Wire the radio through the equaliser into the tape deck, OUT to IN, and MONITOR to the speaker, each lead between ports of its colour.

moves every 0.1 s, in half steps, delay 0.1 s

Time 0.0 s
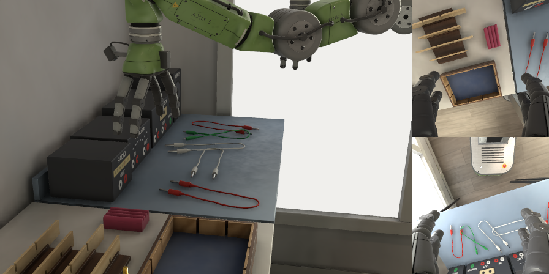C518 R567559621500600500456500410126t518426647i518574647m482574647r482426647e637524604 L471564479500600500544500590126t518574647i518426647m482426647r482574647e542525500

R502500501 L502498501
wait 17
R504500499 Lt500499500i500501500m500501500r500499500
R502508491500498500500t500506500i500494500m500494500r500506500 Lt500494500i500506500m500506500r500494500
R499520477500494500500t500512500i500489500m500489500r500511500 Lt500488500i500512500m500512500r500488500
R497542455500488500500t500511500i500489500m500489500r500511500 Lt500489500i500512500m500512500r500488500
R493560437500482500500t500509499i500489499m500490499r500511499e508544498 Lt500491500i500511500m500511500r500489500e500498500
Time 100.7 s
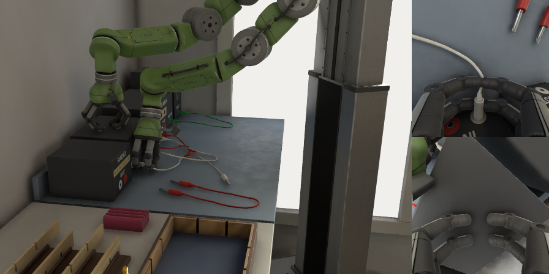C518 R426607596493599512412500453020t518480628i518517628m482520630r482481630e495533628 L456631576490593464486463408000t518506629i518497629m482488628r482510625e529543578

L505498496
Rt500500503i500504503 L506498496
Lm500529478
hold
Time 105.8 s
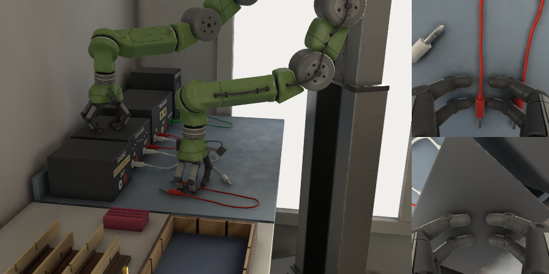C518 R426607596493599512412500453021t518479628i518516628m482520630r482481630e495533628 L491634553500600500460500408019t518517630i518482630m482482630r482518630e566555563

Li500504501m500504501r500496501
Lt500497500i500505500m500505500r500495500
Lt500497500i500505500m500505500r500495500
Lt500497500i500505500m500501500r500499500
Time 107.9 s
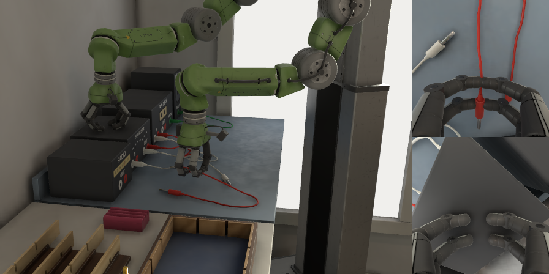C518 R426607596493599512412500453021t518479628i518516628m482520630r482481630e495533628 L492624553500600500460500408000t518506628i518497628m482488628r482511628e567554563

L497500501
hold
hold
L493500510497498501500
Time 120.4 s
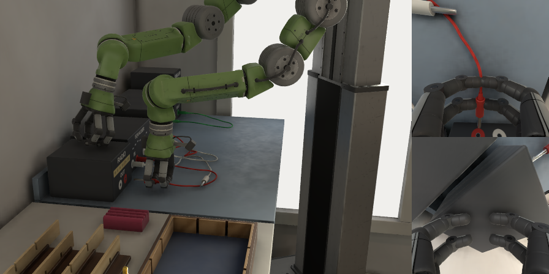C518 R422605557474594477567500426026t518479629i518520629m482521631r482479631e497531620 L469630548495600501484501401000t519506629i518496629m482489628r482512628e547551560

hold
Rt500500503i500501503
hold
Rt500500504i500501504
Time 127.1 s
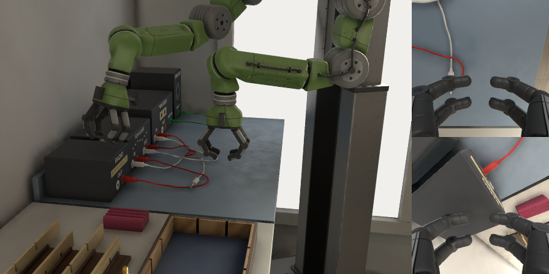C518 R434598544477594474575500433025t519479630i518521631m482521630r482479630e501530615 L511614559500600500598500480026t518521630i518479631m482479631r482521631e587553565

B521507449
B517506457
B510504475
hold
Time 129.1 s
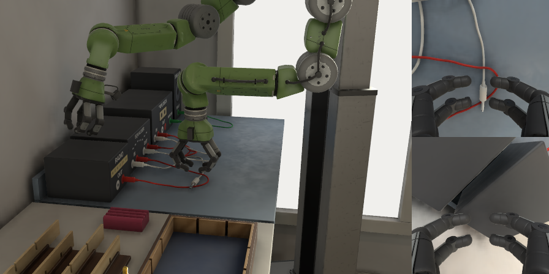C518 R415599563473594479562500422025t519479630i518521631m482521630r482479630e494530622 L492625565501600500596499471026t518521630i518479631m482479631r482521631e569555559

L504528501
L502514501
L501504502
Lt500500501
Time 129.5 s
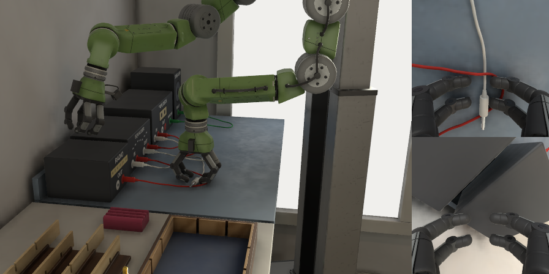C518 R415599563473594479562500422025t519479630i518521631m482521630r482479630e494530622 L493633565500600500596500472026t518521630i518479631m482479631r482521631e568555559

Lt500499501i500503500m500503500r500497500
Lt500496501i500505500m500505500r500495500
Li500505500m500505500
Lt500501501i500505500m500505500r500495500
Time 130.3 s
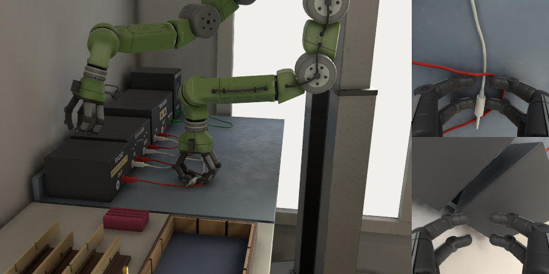C518 R415599563473594479562500422025t519479630i518521631m482521630r482479630e494530622 L492633566500600500596500472017t518520630i518487631m482487631r482514631e568555559

Li500505500m500500499r500501499
Li500505500
Li500505500
Li500505500
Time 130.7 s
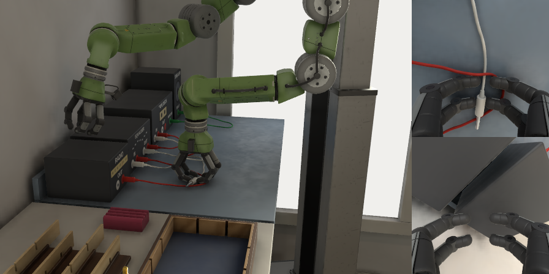C518 R415599563473594479562500422025t519479630i518521631m482521630r482479630e494530622 L492633566500600500596500472011t518520630i518493631m482487631r482515631e568555559

Li500506500
Lt500493499i500506496m500507497r500493497
Lt500485494i500516486m500519488r500481489
Lt500478488i500524476m500528479r500472479
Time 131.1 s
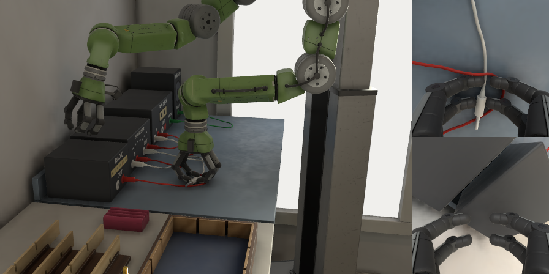C518 R415599563473594479562500422025t519479630i518521631m482521630r482479630e494530622 L492634566500600500596500472005t518520630i518498631m482487630r482515630e568555559

L500496500t500480488i500525476m500529477r500470477
L500478500t500480488
L499460502i500526476m500528479r500470478
L501448502t500481487i500527475m500529479r500469478
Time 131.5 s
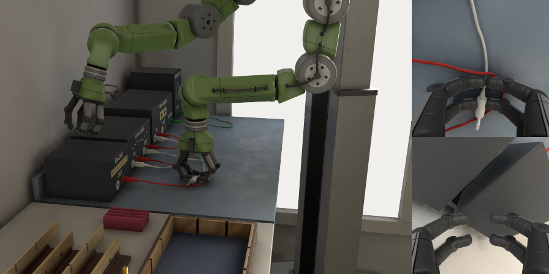C518 R415599563473594479562500422025t519479630i518521631m482521630r482479630e494530622 L493632565500600500596500472000t518513629i518499629m482490628r482513629e568555559

L502450501t500480487
L502468501
Lm500530478
Lt501480486i500528474r500469477
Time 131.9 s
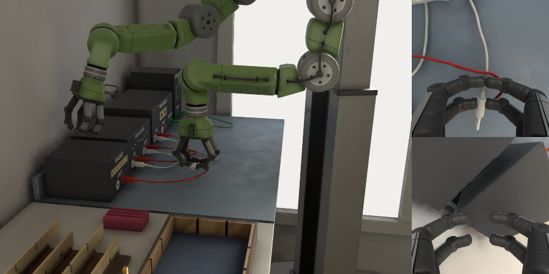C518 R415599563473594479562500422025t519479630i518521631m482521630r482479630e494530622 L493623565500600500596500472000t518512630i518500630m482490629r482513630e570554559

hold
L501498502m500530477
Lt500480485i500528473r500468476
R507498498 L499498498499506502500
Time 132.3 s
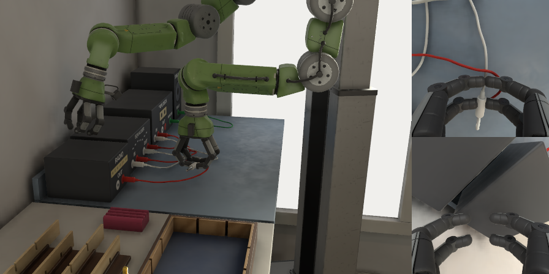C518 R415599563473594479562500422025t519479630i518521631m482521630r482479630e494530622 L493623566500600500596500472000t519512630i518500630m482490629r482513630e569554559

R514498488500496500500 L491498489501518504500
R523502478500494500500 L480496477504536507500
R529510473500492500500 L465494462505558510500m500531477
R525522478500494500500 L455496449509574513500
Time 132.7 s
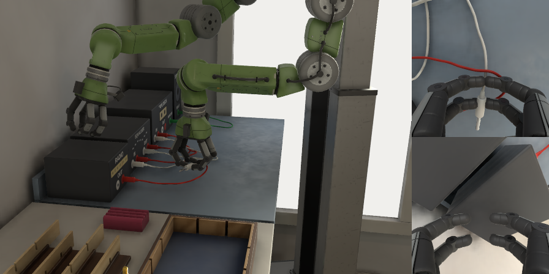C518 R419599560474594478565500424025t519479630i518521631m482521630r482479630e495530621 L489622562496600503589504454000t519512630i518500630m482490629r482513630e569554559

R514530488 L450498443513582512500
R502532499 L449502441515586511500m500531476
R501530502 L447510442516590509500
R501520504 L448518445517588507500
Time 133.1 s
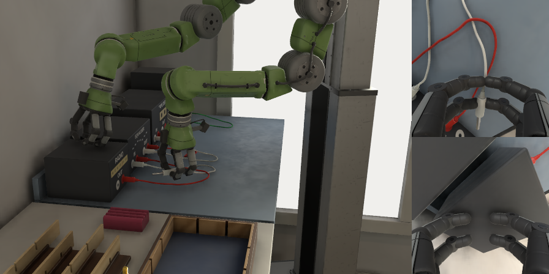C518 R421605557474594478566500425025t519480630i518521630m482521630r482479630e496530619 L480622552493599514554516417000t519512630i518500630m482490629r482513630e559555561

R503520505 L449524449517582505500
Rt500499502 L452526458514566502500
Ri500501503 L459524475508542500500
Rt499498503 L474516490502522501500
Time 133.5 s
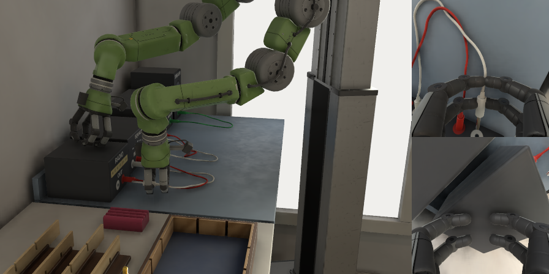C518 R421605557474594478566500425025t519480628i518521628m482521630r482479630e495529618 L468628541503595530497530405000t519512630i518500630m482490629r482513630e538553552

Rt499498504i500501504 L490508499
hold
Rt500498504i500501505
Rt500497504
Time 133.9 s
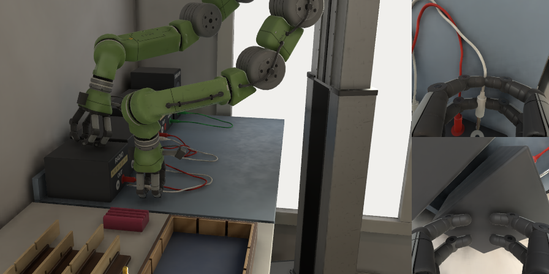C518 R421605557474594478566500425024t518480629i518521629m482521630r482479630e495529618 L466629540505595530491530405000t519512630i518500630m482490629r482513630e532551550

Rt500497504
Rt500497504i500502505 L498500499
Rt500497505 L496500499
R503520505i500503505 L494500498
Ri500503505
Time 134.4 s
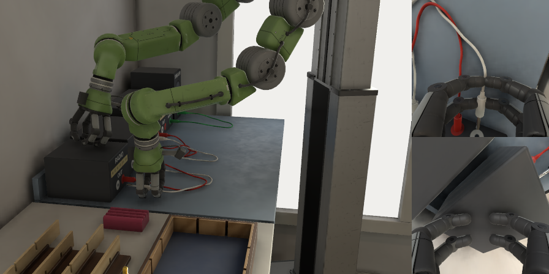C518 R421605557475594478566500425024t518480630i518520630m482521630r482479630e495529618 L466629540504596529491530405000t519512630i518500631m482490629r482513630e532551550

Rt500496504
hold
Ri500504505
hold
Rt500496504
Ri500505505
Rt500495504 L489502503
L477504506
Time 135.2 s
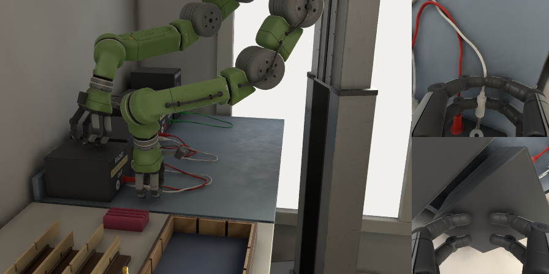C518 R421605557475594478566500425024t518480630i518520630m482521630r482479630e495529618 L465629540504596529491530405000t519512630i518500631m482490629r482513630e532551550

Ri500506505 L471504506
L472502504500502500500
L476500503
Ri500507505 L482500505
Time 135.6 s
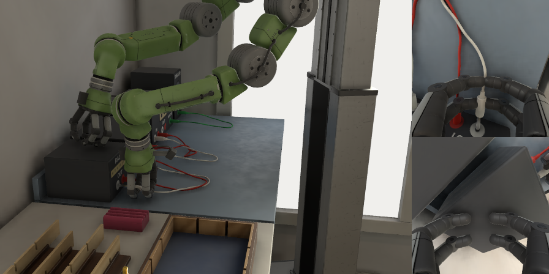C518 R421605557475594478566500425024t518480630i518520630m482521630r482479630e495529618 L460630541505595529490530405000t519512630i518500631m482490629r482513630e527550549

Rt501494505 L489500503
hold
Lr500467475
Rt500494505i500507505
Ri500508505 L498500501
L487500502
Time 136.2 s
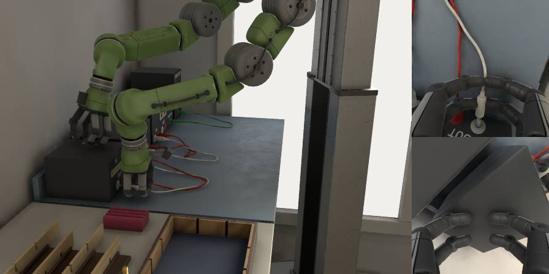C518 R421605557475594478566500425025t519480630i518520630m482521630r482479630e495529618 L458630541505595529490530405000t519512630i518500631m482490629r482513630e524549548

Ri500508506 L475498505
L463496505500500500500
L450494508t500480484
L441492507
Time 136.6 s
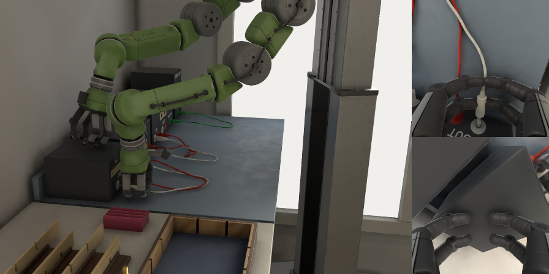C518 R421605556474594478566501425025t519479631i518520631m482521630r482479630e494529618 L458630541505595530491530405000t519512630i518500631m482491629r482513630e522548548

R502526507499500498500t499498502i500508503 L439492509
Rt499501501 L447494509
Rt500502501i500506502 L477500508t499480485
Rt500501500i500502501 L491502503m500530478
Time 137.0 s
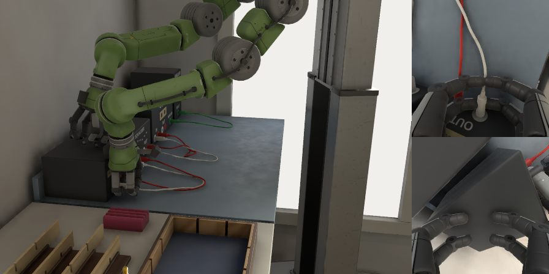C518 R421604556474594477567501425032t518475633i518523632m482521630r482479630e495529618 L451629542505595530491530405000t519512630i518500630m482491629r482513630e516545547

R506526506t500504498i500495498m500496499r500504499 L500502500t500479485
Rt500507496i500490496m500492497r500508497 L509504498
Rt500509496i500486494m500489495r500511495 L517506499m500531477
L517506499
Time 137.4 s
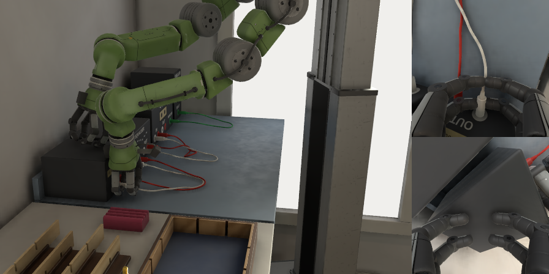C518 R420605556474594477566500425029t518478630i518523629m482518630r482482629e494529618 L451629542504595530490530405000t518511630i518500631m482490629r482513630e518546547

Rt500504500i500489498m500497499r500503499
Rt500500502i500496501m500503502r500497502
Rt500497504i500502503m500505503r500495503
Ri500504503m500505502r500495502 Lt500480485
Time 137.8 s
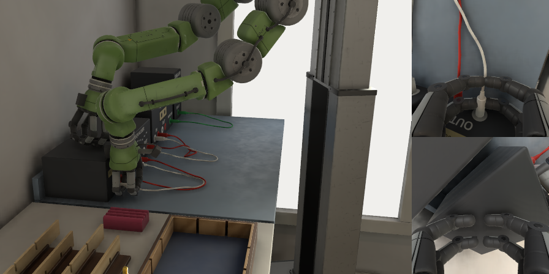C518 R420606557474594477566500425011t518486626i518513626m482511627r482489627e495529618 L451629542504595529490530405000t519511630i518500631m482490629r482513630e519547547

R507508506t500495504i500505504m500505502r500495502 Lt500485489i500520481m500524484r500474482
R506504506t500492504i500508504m500506502r500494502 L508506500t500498496i500500494m500506495r500491494
R505502506t500491504i500510504m500507502r500493502 Lt500508500i500482500m500491501r500506500
Rt500491503i500510503m500506501r500494501 L506506502t500510501i500480500m500489501r500509500
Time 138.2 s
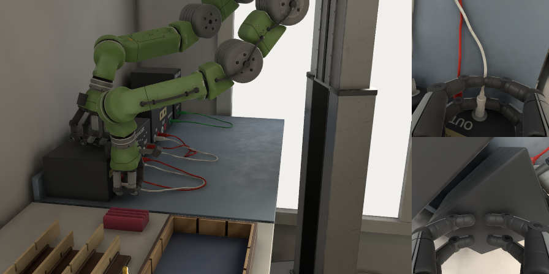C518 R421605557474594477566500425014t518485627i518514627m482518630r482482629e495530619 L452629542505595529490530405000t518511630i518498630m482489629r482513631e519546547

Rt500492504i500509504 Lt500511503i500479502m500489502r500510501
Rt500493504i500509504 L499500502t500505501i500490501m500491502r500506501
Rt500493504 Lt500501500i500497500m500494501r500502500
Ri500508504 Li500501500
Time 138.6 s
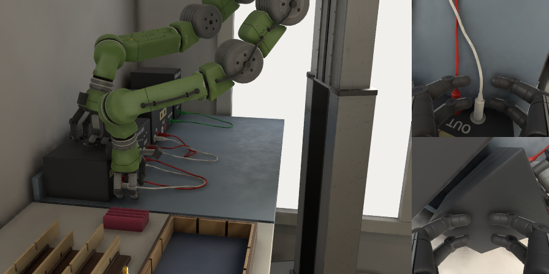C518 R421605556474594477566500425026t518479629i518520629m482523631r482477631e495530619 L452630542505595530490530405028t518522631i518478631m482479630r482522631e519547547

R502502507t501494504i500508504 L504490499r500499500
R504492507 L507474496i500501500
R506462508503500497500t500495503i500507503 L512452493498500501500m500501500
R510430509506500494500 L526434495494500500500m500503500
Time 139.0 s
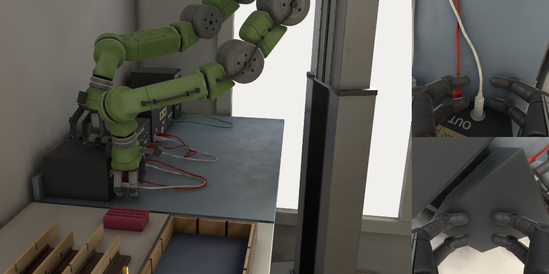C518 R421604557475594477566500425036t519474632i518526632m482524631r482477631e496530619 L453628541505595529490530405027t518521631i518478631m482475631r482521631e520547547

R514406510510500488500t500502499i500497499 L549420504489500501500
R520408517515500484500t500500498i500499498m500504500r500496500 L566416516487500502500t500503500i500497500m500499500r500503500
R517424513513500485500t500497498i500502498m500507500r500493500 L571418520487500502500t500508500i500492500m500493500r500509500
R512452510510500488500 L566426518487502500500t500509500i500491500m500492500r500509500
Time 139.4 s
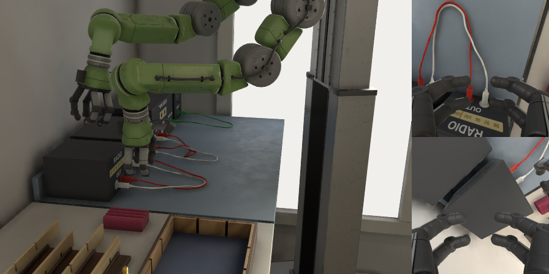C518 R423588559482597484566500425038t519473632i518527632m482524631r482476631e495527618 L461612541503597523490523403028t518522631i518478631m482478631r482521631e533550552

R505478506 L548446514490502499500
R501492502 L531468509494500498500
L513486504
L505496504
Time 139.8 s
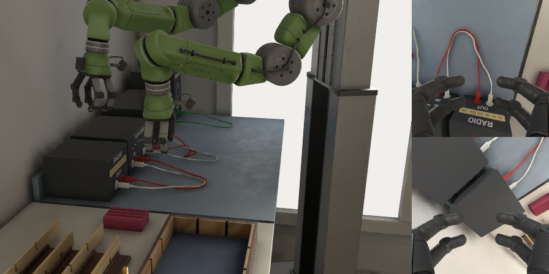C518 R425582560487598488566500425045t519469631i518531631m482530631r482470631e493523616 L472600544502599515490516402045t518531631i518470631m482470631r482530631e544550556

hold
hold
hold
hold
L504498501
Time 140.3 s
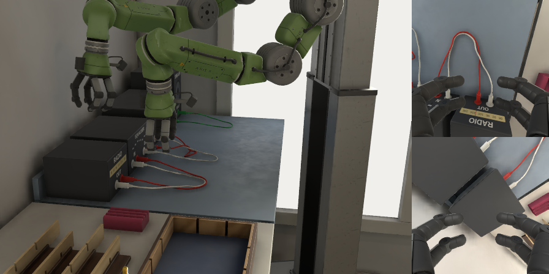C518 R425582560487598488566500425046t519469631i518531631m482530631r482470631e493523616 L472600544502599516490516402046t518531631i518469631m482470631r482530631e544550556

L505496504
L503498503
hold
hold
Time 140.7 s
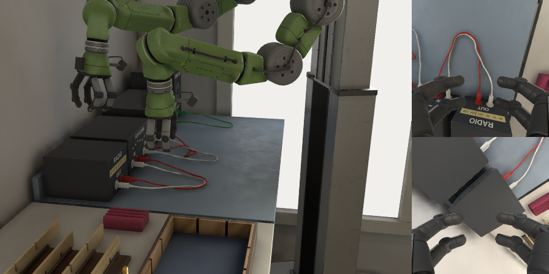C518 R425582560487598488566500425046t519469631i518531631m482530631r482470631e493523616 L473600544503599516490516402046t518531631i518469631m482470631r482530631e545550556

hold
hold
hold
hold
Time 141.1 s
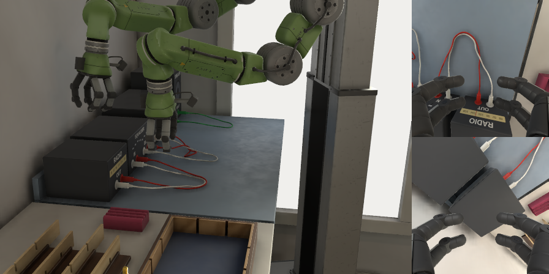C518 R425582560487598488566500425046t519469631i518531631m482530631r482470631e493523616 L473600544503599516490516402046t518531631i518469631m482470631r482530631e544550556

hold
hold
hold
hold
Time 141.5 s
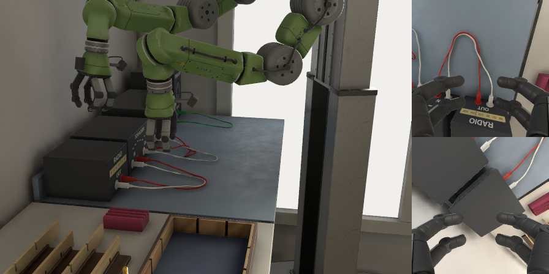C518 R425582560487598488566500425046t519469631i518531631m482530631r482470631e493523616 L473600544503599516490516402046t518531631i518469631m482470631r482530631e544550556

done
